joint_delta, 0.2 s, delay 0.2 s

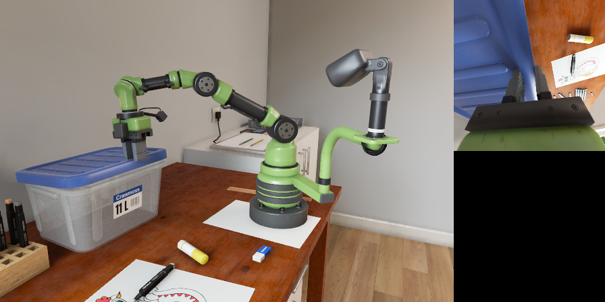R joints 6 55 45 -28 102 -79, 415 -33 218, -6 7 -100, -66 75 9, 22. Camera 451 887 448, -30 -93 -24, -95 30 0

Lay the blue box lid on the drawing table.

R492469514481467528479
